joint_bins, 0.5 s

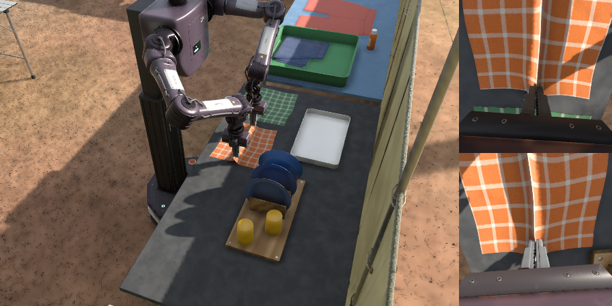R joints 70 48 -104 110 -67 -22 58, 367 -184 33, 0 0 -100, 100 1 0, 2. L joints 85 15 -122 102 -58 -11 86, 365 41 33, 0 0 -100, -100 -1 0, 3. Torso joints 779. Base. Camera 847 -1378 1267, -29 66 -69, 93 37 -2

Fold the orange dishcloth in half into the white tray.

173 127 135 149 106 162 153 0 168 152 143 157 106 152 134 12 128 128 128 128
